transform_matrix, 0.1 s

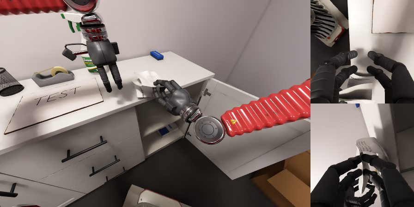R 528 103 880, 65 76 3, -24 24 -94, 0, tips 16 -6 148, 18 5 147, -18 6 148, -18 -7 148. L 457 262 901, 1 0 -100, 71 71 0, 20, tips 18 18 146, 18 -18 147, -18 -18 147, -18 18 147. Head 16 44. Camera 190 23 1119, 69 20 -70, 28 -96 0
right matrix: 0.725 -0.236 0.647 0.528 -0.603 0.238 0.762 0.103 -0.334 -0.942 0.031 0.880; gripper: 0.000; thumb: 0.016 -0.006 0.148; index: 0.018 0.005 0.147; middle: -0.018 0.006 0.148; ring: -0.018 -0.007 0.148
left matrix: -0.707 0.707 0.007 0.457 0.707 0.707 -0.004 0.262 -0.008 0.002 -1.000 0.901; gripper: 0.020; thumb: 0.018 0.018 0.146; index: 0.018 -0.018 0.147; middle: -0.018 -0.018 0.147; ring: -0.018 0.018 0.147
head: 0.279 0.769

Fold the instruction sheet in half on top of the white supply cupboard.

right matrix: 0.752 -0.138 0.645 0.523 -0.631 0.135 0.764 0.109 -0.192 -0.981 0.015 0.878; thumb: 0.019 0.027 0.125; index: 0.018 -0.038 0.113; middle: -0.018 -0.037 0.113; ring: -0.018 0.037 0.113
left matrix: -0.706 0.708 0.001 0.457 0.708 0.706 0.000 0.263 -0.001 0.001 -1.000 0.902; index: 0.018 -0.017 0.147
